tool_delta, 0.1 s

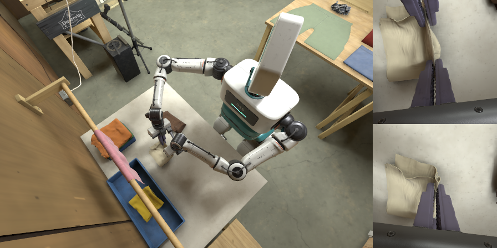R -187 1118 396, 2 97 -26, 76 16 63, 6. L -132 1118 331, -25 97 6, 76 16 63, 4. Base. Camera 1152, -3 91 42, 100 4 0

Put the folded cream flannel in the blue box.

R497493486505500499502 L503492487505500501501 B500500500
